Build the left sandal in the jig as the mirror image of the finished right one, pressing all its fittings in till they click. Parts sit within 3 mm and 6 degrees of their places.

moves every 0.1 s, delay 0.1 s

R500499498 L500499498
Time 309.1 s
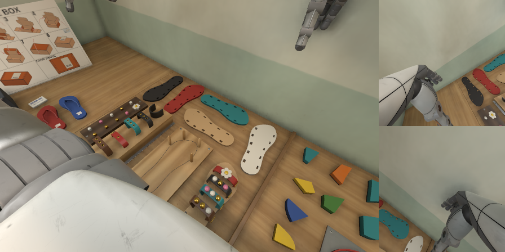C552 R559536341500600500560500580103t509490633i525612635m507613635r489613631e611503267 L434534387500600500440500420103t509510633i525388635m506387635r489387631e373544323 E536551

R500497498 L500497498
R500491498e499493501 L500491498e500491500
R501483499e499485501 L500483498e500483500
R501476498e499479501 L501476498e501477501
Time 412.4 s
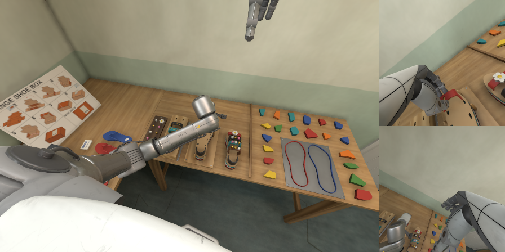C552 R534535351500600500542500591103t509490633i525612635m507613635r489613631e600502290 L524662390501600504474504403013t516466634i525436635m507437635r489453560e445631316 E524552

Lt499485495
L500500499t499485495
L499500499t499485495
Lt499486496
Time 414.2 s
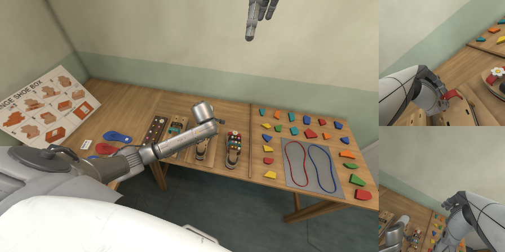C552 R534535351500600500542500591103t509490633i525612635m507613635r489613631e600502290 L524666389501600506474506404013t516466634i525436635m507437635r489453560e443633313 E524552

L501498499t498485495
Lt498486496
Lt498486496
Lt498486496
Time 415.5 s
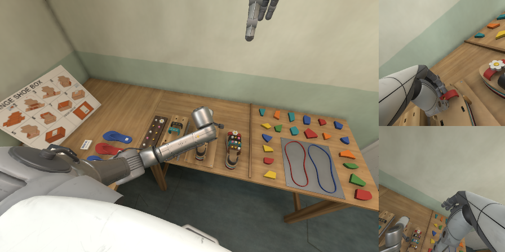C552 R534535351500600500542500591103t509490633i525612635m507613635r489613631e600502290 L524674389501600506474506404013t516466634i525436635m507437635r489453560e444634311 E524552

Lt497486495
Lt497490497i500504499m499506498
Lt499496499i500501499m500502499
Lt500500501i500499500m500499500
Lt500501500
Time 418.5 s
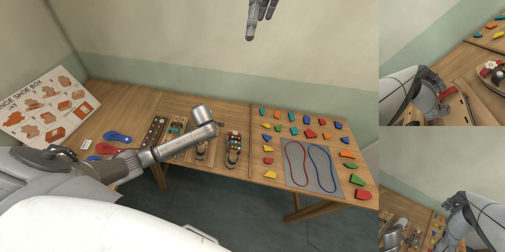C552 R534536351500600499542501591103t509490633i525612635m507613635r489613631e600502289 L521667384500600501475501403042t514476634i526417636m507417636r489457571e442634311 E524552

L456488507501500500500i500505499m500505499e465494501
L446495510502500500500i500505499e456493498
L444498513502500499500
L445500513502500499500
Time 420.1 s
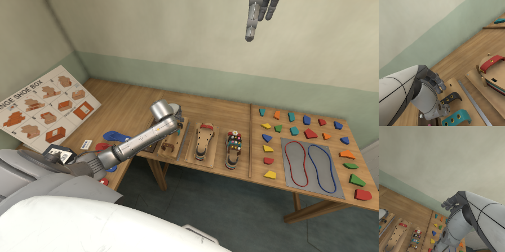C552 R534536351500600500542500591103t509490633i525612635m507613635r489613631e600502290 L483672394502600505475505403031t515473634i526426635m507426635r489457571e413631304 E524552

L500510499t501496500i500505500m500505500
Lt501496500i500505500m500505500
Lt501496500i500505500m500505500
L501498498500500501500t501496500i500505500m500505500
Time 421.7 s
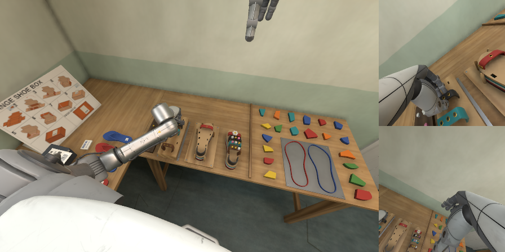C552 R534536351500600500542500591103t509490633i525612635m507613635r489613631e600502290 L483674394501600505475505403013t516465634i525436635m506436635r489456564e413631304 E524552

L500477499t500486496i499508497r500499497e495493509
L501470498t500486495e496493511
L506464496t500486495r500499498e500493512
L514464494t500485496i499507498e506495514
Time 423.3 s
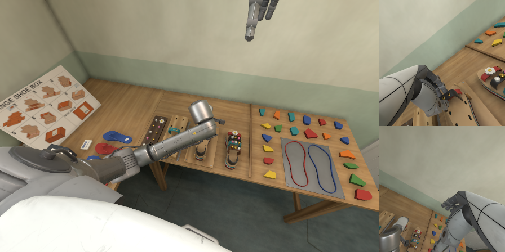C552 R534535351500600500542500591103t509490633i525612635m507613635r489613631e600502290 L521659381501600504475504403013t516466634i526436635m507436635r489453560e440633312 E524552

L500500499t499485496
L500504496501500499500t499485495
L499509494502500499500t499485495
L499510495t499485495
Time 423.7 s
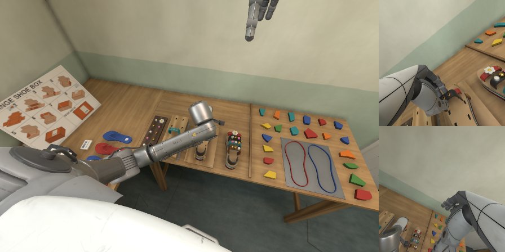C552 R534536351500600500542500591103t509490633i525612635m507613635r489613631e600502290 L521661380501600506475506403013t516465634i526436635m507436635r489453560e439634310 E524552

L500509497t499486495
L500506498t499486495
L500502499t499486496
Lt499486496
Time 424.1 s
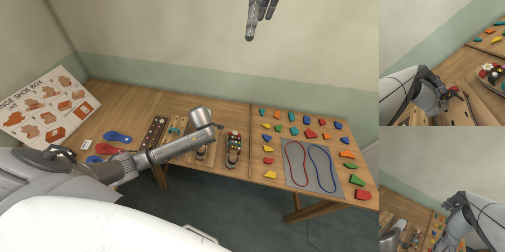C552 R534535351500600500542500591103t509490633i525612635m507613635r489613631e600502290 L521664380502600506475506403013t516466634i526436635m507436635r489453560e439635309 E524552

Lt499486496
L500500499t499485496
L500507499t499485496
L500515498t499486495
L500518498t499486495
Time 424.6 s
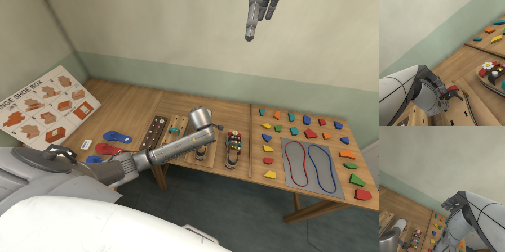C552 R534535351500600500542500591103t509490633i525612635m507613635r489613631e600502290 L521667380501600506475506403013t516466634i526436635m507436635r489453560e439635308 E524552

L501516499t499486495
L501508499t499486496
L500502499t498486496
Lt498486496i498508497
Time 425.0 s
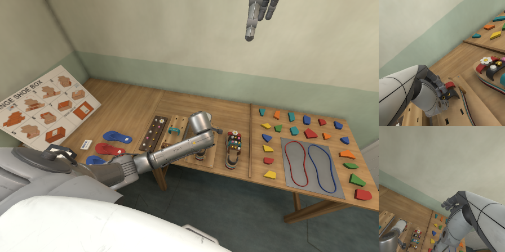C552 R534535351500600500542500591103t509490633i525612635m507613635r489613631e600502290 L521672380502600506475506403013t516465634i526436635m507436635r489453560e439636306 E524552

Lt498486496
Lt499489497i499506498m500505498
Lt499496499i500502499m500502499
Lt500501500i501500500m500499500
Li500499500
Lt500501500i500499500m500499500
Lt500501500i500499500m500499500
Lt500503500i500497500m500497500
Lt499504500i500496500m500496500
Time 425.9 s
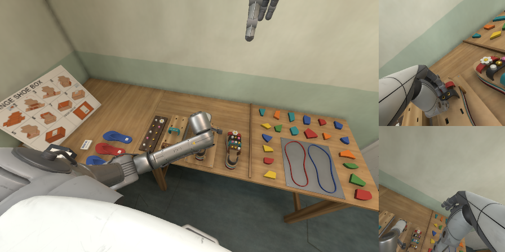C552 R534536351500600500542500591103t509490633i525612635m507613635r489613631e600502290 L521672380502600506475506403018t516468634i526433635m507433635r489453560e439636306 E524552

Li500496500m500496500r500501502
Lt500501500i500496500m500497500r500502505
L500497499m500498500r500503507
L500491499r500502507
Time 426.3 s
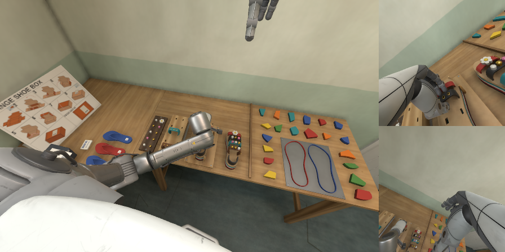C552 R534535351500600500542500591103t509490633i525612635m507613635r489613631e600502290 L521672380502600506475506403025t515471634i526428635m507429635r489455565e439636306 E524552

L500486497r500501506
L498488490497500501500e499497504
L496496483494500502500e498499501
L497505486495500501500e499501498
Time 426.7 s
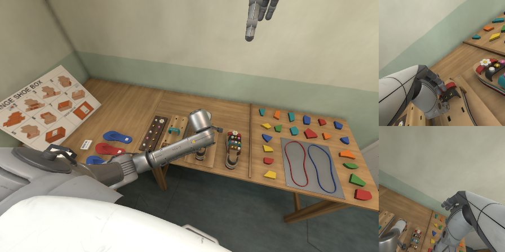C552 R534536351500600500542500591103t509490633i525612635m507613635r489613631e600502290 L520668376500600502475502403026t515470634i526428635m507428635r489457571e438636307 E524552

L498512493
L499515497
L499519496
L499519496i499500501
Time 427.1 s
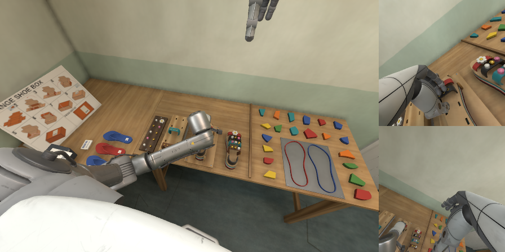C552 R534536351500600500542500591103t509490633i525612635m507613635r489613631e600503291 L520670376502600503475503403025t515470634i526428635m507429634r489456571e438637306 E524552

Lm500499501
hold
Lm500498502
L498516496
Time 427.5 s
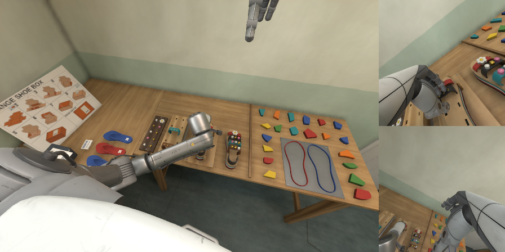C552 R535536352500600500542500591103t509490633i525612635m507613635r489613631e600503291 L520670377502600504475504403025t515470634i525429634m506430634r489456571e438637306 E524552

L498506497
L498496498i501499502m501497502
L499491499
L499487499
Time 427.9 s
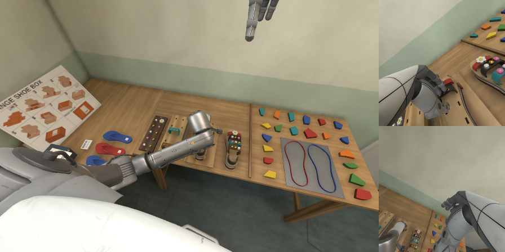C552 R534536351500600499542500591103t509490633i525612635m507613635r489613631e600502290 L519668375501600501475501403027t515470634i526428636m507427636r489456571e438636306 E524552

L500485498i500501499m500501499
L500486498
L500491498
hold
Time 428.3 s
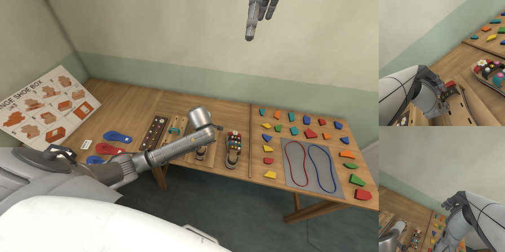C552 R534535351500600500542500591103t509490633i525612635m507613635r489613631e600502290 L519664375500600500475500403026t515470634i526429636m507428635r489456571e438636307 E524552

hold
hold
hold
Lt499504501i499494501m499504498
Lt497516503i497480503m498517485
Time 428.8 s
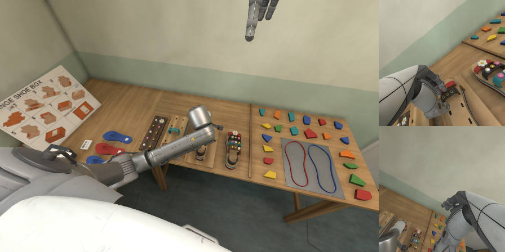C552 R534536351500600500542500591103t509490633i525612635m507613635r489613631e600502290 L519664375500600500475500403026t515471634i526428636m507428635r489456571e438636307 E524552

Lt495529501i495468501m499523467
Lt495534498i492467497m500519455
Lt496525497m501508462
Lm501502481
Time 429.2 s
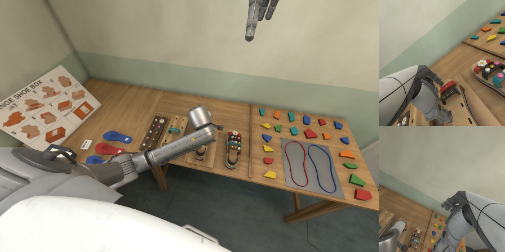C552 R534536351500600500542500591103t509490633i525612635m507613635r489613631e600502290 L519664375500600500475500403062t510502635i519394636m506453594r489456571e438636307 E524552

Li498497499m501501493
Lm500500497
hold
L499499499t501496500i500506501
L491499498500501500500t501493501i500510502
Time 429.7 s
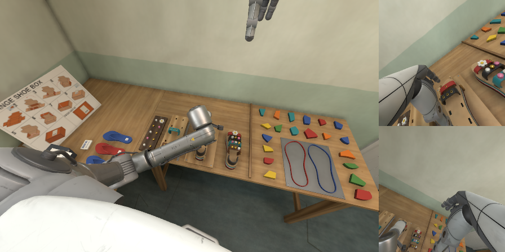C552 R534536351500600500542500591103t509490633i525612635m507613635r489613631e600502290 L519664375500600500475500403073t509510633i516388634m506453581r489456571e438636307 E524552

L480499497501503500500t501490501i500512501e478497499
L465500496501505500500t502490500i500511500
L455500494501507500500t502489500i500510498
L449500494501508499500t502490497i500510494
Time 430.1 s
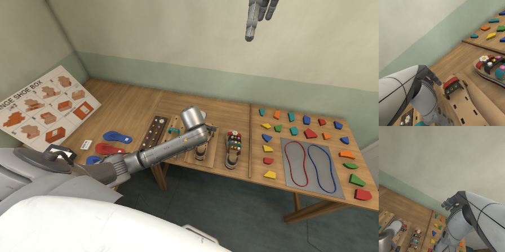C552 R534536351500600500542500591103t509490633i525612635m507613635r489613631e600502290 L509664374500600501470501405053t511498634i516403635m506453580r489456571e424634304 E524552

L448500494501508499500t502490494i500510491
L449500494500507500500t502490491i500510490
L449500494501507500500t502490491i500509494e447479486
L449500494501508499500t502490494i501510497e447475485
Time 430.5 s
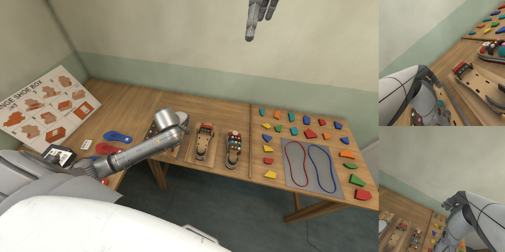C552 R534536351500600500542500591103t509490633i525612635m507613635r489613631e600502290 L487664372501600502459503409033t514484627i516417625m506453580r489456571e401628298 E524552

L448500493501508499500t502492497i501509499e449472483
L448500493501507500500t501494499
L448500493501507500500t501496500
L449500494501508500500t500496500
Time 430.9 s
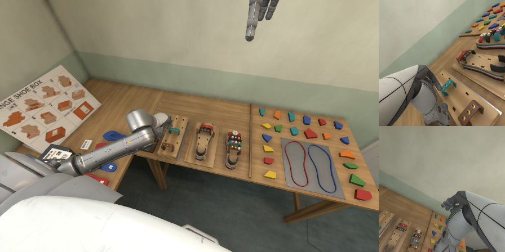C552 R534535351500600500542500591103t509490633i525612635m507613635r489613631e601502290 L465664370502600504449505414019t515475622i517426624m506453580r489456571e381615289 E524552

L449501494501508499500t499504500i501503499
L452507495501507499500t500491497i502514495m500500497r500500498
L458515495501506500500t500499500i500501500m501500500r500500501
L471527496500504500500t501488498i501506498m500500499r500500499
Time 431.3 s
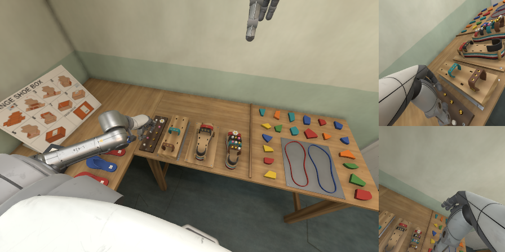C552 R535535351500600500542500591103t509490633i525612635m507613635r489613631e601502290 L445667369504600505440507420012t516472621i519434621m506453579r489456570e367600283 E524552

L485535498500502500500t500501501i499493503m500500502r500500501
L495533498
L500525498r500500501
L501513498
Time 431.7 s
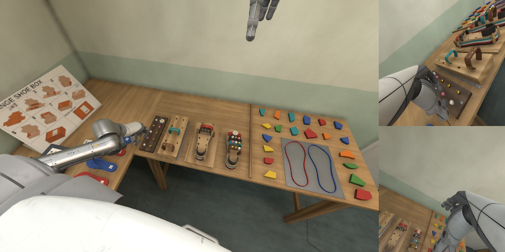C552 R535536351500600500542500591103t509490633i525612635m507613635r489613631e601502290 L439680368505600505438507422012t516470622i518428624m507453580r489457571e369604281 E524552

L501504498
hold
L500499499
L500500499t500499500i500502500
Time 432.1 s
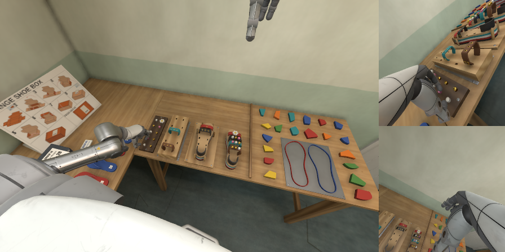C552 R535535351500600500542500591103t509490633i525612635m507613635r489613631e601502290 L439682368504600505438507422014t516471622i518428624m507453580r489456571e369605281 E524552

L500507500t501495500i501505500
L501515499500500501500
L501517499t501495500i501505500
L501514499t501496500i500505500
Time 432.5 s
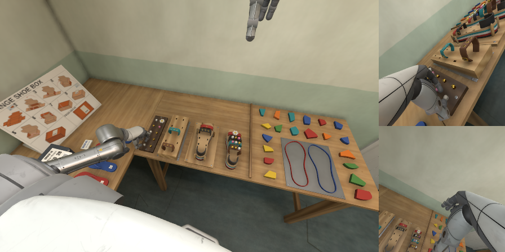C552 R535536351500600500542500591103t509490633i525612635m507613635r489613631e601502290 L439688368504600505438506422007t517466622i519432624m507453580r489456571e371608281 E524552

L500508499t501496500i500505500
Lt501496500i500505500
Lt500496500i500505500
Lt500499500i500503500
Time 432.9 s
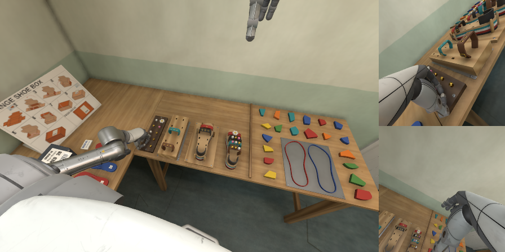C552 R535536351500600500542500591103t509490633i525612635m507613635r489613631e601502290 L439690369504600505438506422001t518462622i519437624m507453580r489456571e372609281 E524552

Lt500498499i500503498
Lt500495498i501505497m500500497r500500497
Lt500493497i501507496
L500496498t500493498i501507497m500500496r500500497
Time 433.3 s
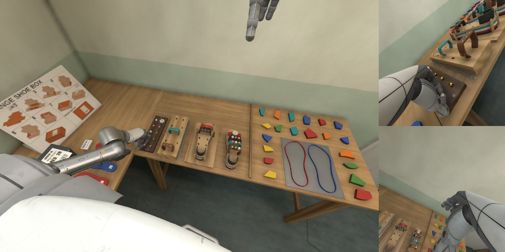C552 R535536351500600500542500591103t509490633i525612635m507613635r489613631e601502290 L439690369504600505438506422000t518462621i519438623m507453578r489456569e372609281 E524552

L500490498t500493498m500500497r500500497
L500481499t500494498m500500497r500500497
L501473499t500494498m500500497r500500497
L502462499t500494498m500500497r500499497
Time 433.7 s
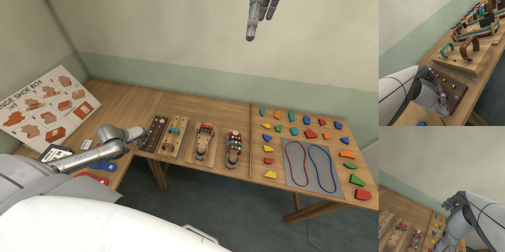C552 R535536351500600500542500591103t509490633i525612635m507613635r489613631e601502290 L439683368503600505438506422000t518461622i519438623m507453574r489456566e370605281 E524552

L506454499
L519458501t500494498m500500497r500499497
L534467504
L548481506t500493498m500500497r500499498
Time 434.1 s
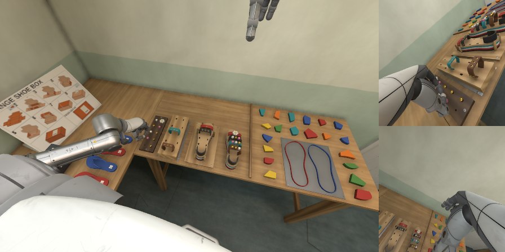C552 R535535351500600500542500591103t509490633i525612635m507613635r489613631e601502290 L446667370503600505438506422000t518461622i519438623m507453571r489455562e368601286 E524552

L555492507
L558497508t500494498m500499498r500499499
L557498507
L557498507
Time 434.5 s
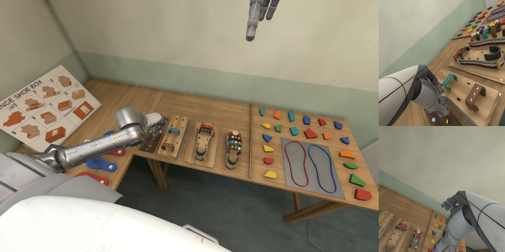C552 R535536351500600500542500591103t509490633i525612635m507613635r489613631e601502290 L469665372503600505438506422000t518461622i519438623m507452568r489454561e382614295 E524552

L557499507
L557498507
L557498507
L557498507t500494498i501506498m500499500r500499499
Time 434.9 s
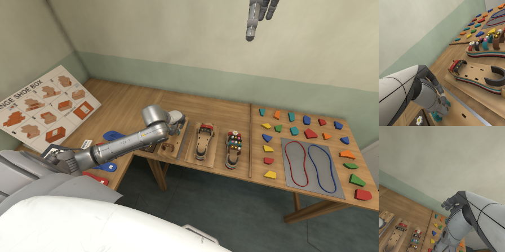C552 R535535351500600500542500591103t509490633i525612635m507613635r489613631e600502290 L493665376503600505438506422000t518461622i519438623m507452568r489454561e402624306 E524552

L557499507t500493498
L556499506501500499500t500494498
L554499506t500493498i501507497
L541503505
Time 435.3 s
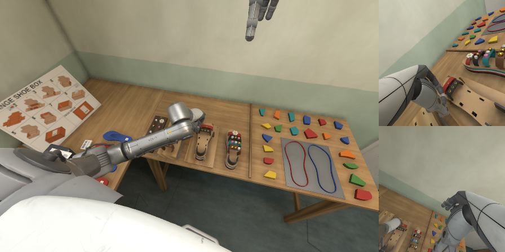C552 R534536351500600500542500591103t509490633i525612635m507613635r489613631e600502290 L516665379504600505438506422000t518461622i519438623m507451568r489453560e423629313 E524552

L526508503t500493498
L511506500t500493498
L503502499t500493497
Lt500493497
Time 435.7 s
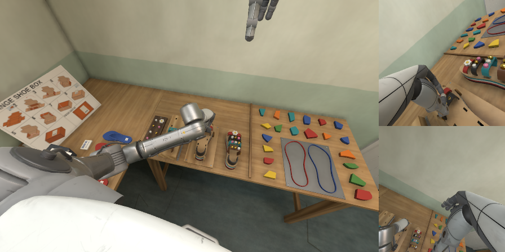C552 R534535351500600500542500591103t509490633i525612635m507613635r489613631e600502290 L523667380504600505438506422000t518461622i519438623m507451568r489453560e429630314 E524552

Lt500493497
Lt500493498
L502503497t500493498
L504507496499500500500t500493498
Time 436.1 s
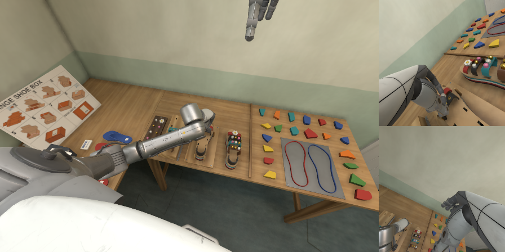C552 R534536351500600500542500591103t509490633i525612635m507613635r489613631e600502290 L523668380504600505438507422000t518461622i519438623m507451568r489453560e430631314 E524552

L503509497t500493498
L502508498t500493498
L500505498t500493498
Lt500493497
